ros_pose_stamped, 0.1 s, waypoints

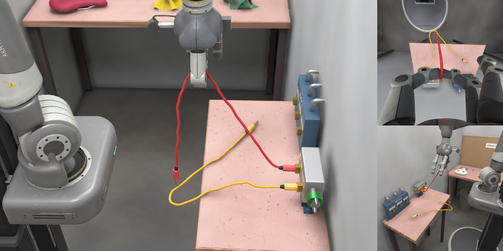R 382 129 352, 2 6 -100, 5 100 6, 0, tips 0 -10 159, 30 94 176, 0 7 162, -30 94 176. Camera 422 -754 969, -6 76 -65, 100 5 -4
pose: {position: {x: 0.3819, y: 0.1294, z: 0.3521}, orientation: {x: 0.027, y: 0.999, z: 0.032, w: 0.007}}
gripper: {position: 0.0000}
thumb: {thumb_x: 0.0000, thumb_y: -0.0098, thumb_z: 0.1586}
index: {index_x: 0.0303, index_y: 0.0944, index_z: 0.1761}
middle: {middle_x: 0.0000, middle_y: 0.0065, middle_z: 0.1616}
ring: {ring_x: -0.0303, ring_y: 0.0943, ring_z: 0.1762}

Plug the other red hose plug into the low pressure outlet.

pose: {position: {x: 0.4149, y: 0.1557, z: 0.3804}, orientation: {x: 0.035, y: 0.998, z: 0.033, w: 0.029}}
gripper: {position: 0.0006}
thumb: {thumb_x: 0.0000, thumb_y: 0.0075, thumb_z: 0.1457}
index: {index_x: 0.0303, index_y: 0.0945, index_z: 0.1761}
middle: {middle_x: 0.0000, middle_y: -0.0214, middle_z: 0.1399}
ring: {ring_x: -0.0303, ring_y: 0.0956, ring_z: 0.1759}
